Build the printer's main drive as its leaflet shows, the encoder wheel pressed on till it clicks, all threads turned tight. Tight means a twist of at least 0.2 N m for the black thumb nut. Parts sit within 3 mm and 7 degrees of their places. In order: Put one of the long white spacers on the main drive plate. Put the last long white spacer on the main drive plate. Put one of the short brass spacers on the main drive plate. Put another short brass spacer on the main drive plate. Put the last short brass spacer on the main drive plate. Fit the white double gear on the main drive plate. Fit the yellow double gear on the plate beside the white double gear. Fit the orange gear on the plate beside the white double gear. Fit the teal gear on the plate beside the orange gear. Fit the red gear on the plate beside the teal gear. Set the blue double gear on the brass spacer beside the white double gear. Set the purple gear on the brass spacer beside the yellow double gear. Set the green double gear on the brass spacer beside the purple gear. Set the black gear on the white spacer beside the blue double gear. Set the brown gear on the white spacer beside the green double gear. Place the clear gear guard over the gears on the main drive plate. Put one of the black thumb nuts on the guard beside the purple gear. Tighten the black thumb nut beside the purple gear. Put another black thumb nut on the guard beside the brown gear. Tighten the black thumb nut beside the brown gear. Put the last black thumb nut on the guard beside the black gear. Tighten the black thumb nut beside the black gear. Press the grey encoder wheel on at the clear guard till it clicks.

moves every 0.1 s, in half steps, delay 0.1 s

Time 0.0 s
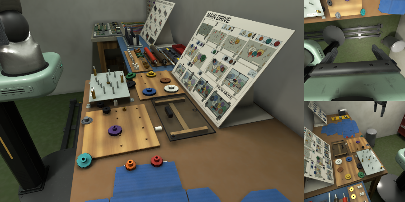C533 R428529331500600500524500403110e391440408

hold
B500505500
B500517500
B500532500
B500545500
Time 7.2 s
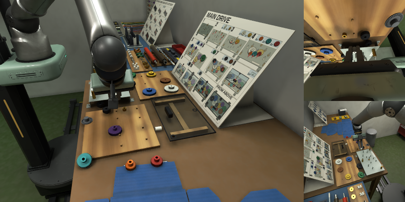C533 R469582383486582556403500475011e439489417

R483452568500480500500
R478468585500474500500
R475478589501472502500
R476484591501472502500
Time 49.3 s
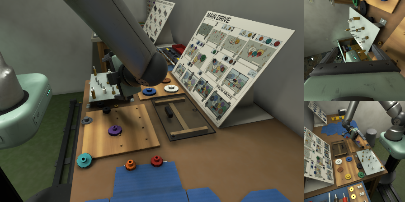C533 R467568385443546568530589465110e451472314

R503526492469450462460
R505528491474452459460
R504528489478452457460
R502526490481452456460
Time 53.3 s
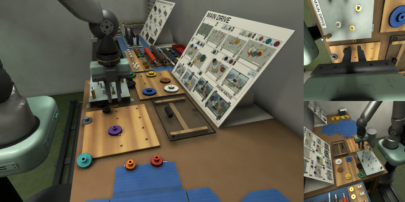C533 R470584379500600500597500524019e409463353

hold
hold
R499502498 B500501500
R501502493 B500504500
R502500486 B500507500
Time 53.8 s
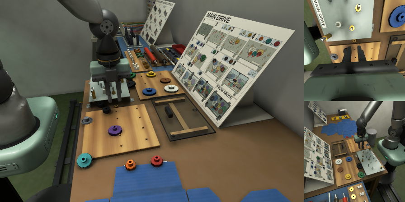C533 R470584379500600500597500524019e409464354

R505500482 B500510500
R505500478 B500512500
R507500477 B500513500
R506500475 B500513500
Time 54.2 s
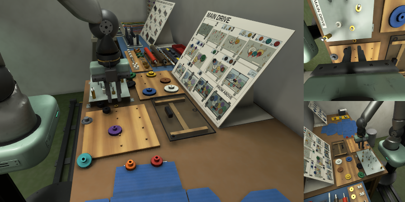C533 R470584379500600500597500524019e407464357

R506500475 B500513500
R505500478 B500512500
R505500482 B500510500
R504500485 B500507500
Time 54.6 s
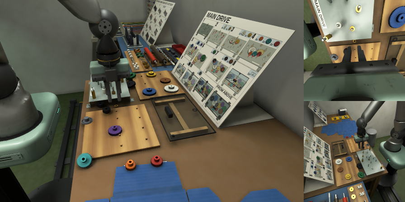C533 R470584379500600500597500524019e406464361

B500504500
R501500497
hold
hold
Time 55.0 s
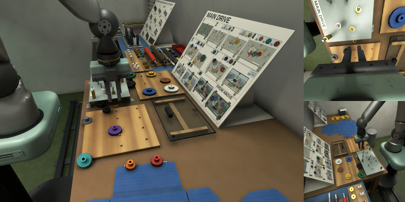C533 R470584379500600500597500524019e406464363

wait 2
R499500503 B500499500
R498500505 B500498500
R497500508 B500496500
R497500512 B500494500
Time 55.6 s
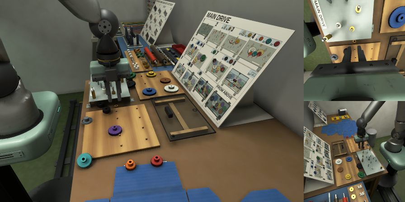C533 R470584379500600500597500524019e406464363

R496500515 B500491500
R496500520 B500490500
R495500522 B500488500
R494500525 B500487500
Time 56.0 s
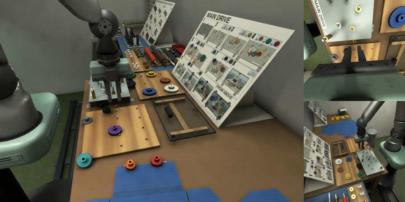C533 R470584379500600500597500524019e406464360

R492500526 B500486500
R492500530 B500486500
R494500529 B500485500
R494500529 B500484500
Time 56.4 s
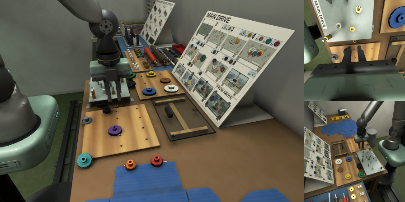C533 R470584379500600500597500524019e408464356

R492500530 B500484500
R492500530 B500485500
R493500528 B500486501
R494502525 B500487501
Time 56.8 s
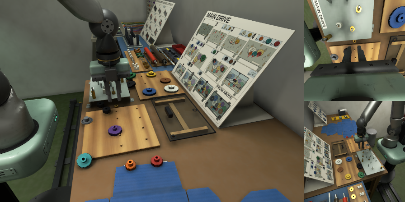C533 R470584379500600500597500524019e410464350

R496500524 B500488500
R495500522 B500489500
R495500518 B500490500
R496500515 B500492500
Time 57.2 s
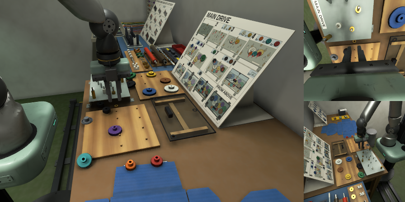C533 R470584379500600500597500524019e413464345

R497500512 B500494500
B500496500
R499500503
hold
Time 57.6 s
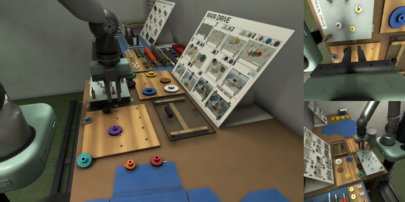C533 R470584379500600500597500524019e414464342

hold
hold
R499514507
R500528515
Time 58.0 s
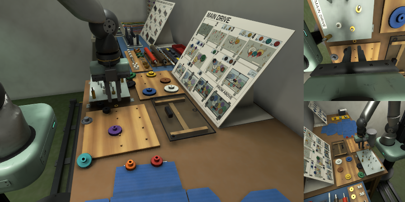C533 R470584379500600500597500524019e414464342

R500532515
R498528510
R499518507
R500508504
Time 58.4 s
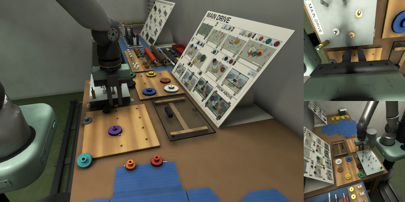C533 R469591382500600500597500524019e423466341

R499508503
R500514500
hold
hold
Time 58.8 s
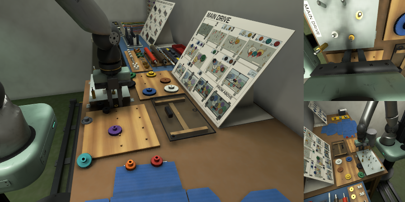C533 R469593383500600500597500524019e425467340

hold
R500500500500500500490
hold
hold
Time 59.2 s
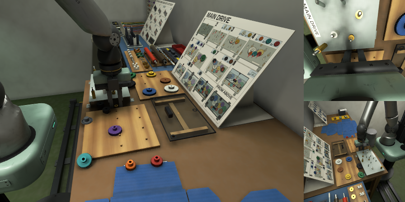C533 R469593383500600500597500524012e426467340

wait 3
R500494500
R500484500
R499474498
R501462497
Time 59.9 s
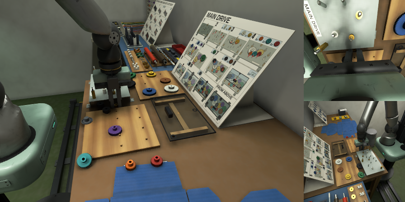C533 R469592383500600500597500524012e424467341

R500442504
R496428520500504500500
R489438552500508500500
R485458582500512500500
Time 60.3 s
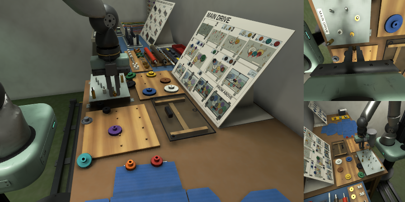C533 R469580384500600500597500522012e411463345

R485476595501516502500
R483486596501516502500
R482490599500516500500
R482492599500516500500
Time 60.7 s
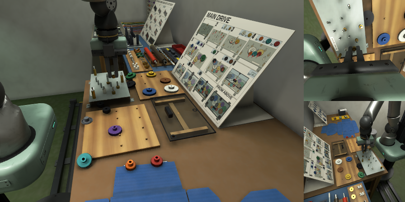C533 R466573404500600500599500512012e416464347

R485506591500514500500
R486518579502512499500
R490518558502510499500
R495512536
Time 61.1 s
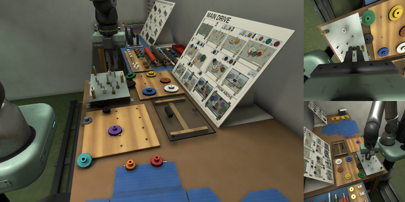C533 R462574424500600500600500501012e429469353

R499506516501502502500
hold
hold
hold
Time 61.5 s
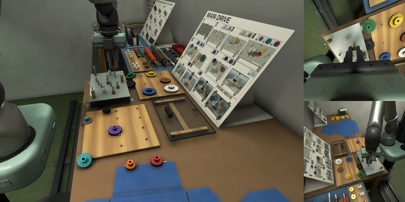C533 R461575429499600500600501498012e433471356

hold
hold
R500510500
R501520502
R501522502e517508503
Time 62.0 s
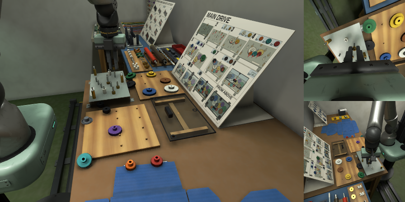C533 R461577429499600500600501499012e433471356

R498518501e513506500
R500520500e512506503
R500526500e514508507
R500528500e515508508
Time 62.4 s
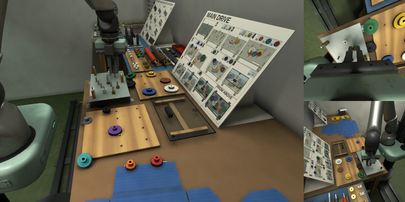C533 R461582429499600500600501499012e437473357

R500524500e512508507
R500514500e506504504
Re501502502
hold
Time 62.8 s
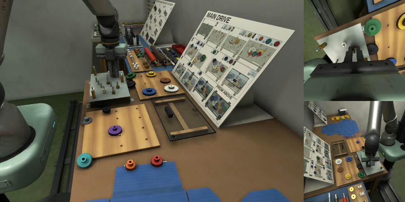C533 R461586429499600500600501499011e439474358

hold
R500502500500500500506
hold
hold
hold
